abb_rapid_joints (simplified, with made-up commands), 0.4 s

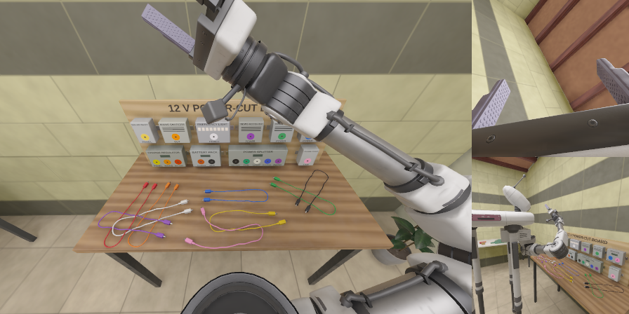R joints 79 99 -51 132 69 29 -76, 505 121 1471, -2 82 57, -82 -34 46, 110. Torso joints 636. Base. Camera 255 5 1437, 76 4 -65, 6 -100 0
MoveAbsJ [79.2,99.1,-50.8,131.9,69.4,28.9,-76.3], v10, fine, tool0;
g_MoveTo 110.0;
Set_torso [636.3];
Set_base [0.0,0.0,0.0];

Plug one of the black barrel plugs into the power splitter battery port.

MoveAbsJ [81.7,95.7,-53.5,136.9,100.0,6.3,-75.0], v300, fine, tool0;
Set_base [0.0,0.1,0.0];
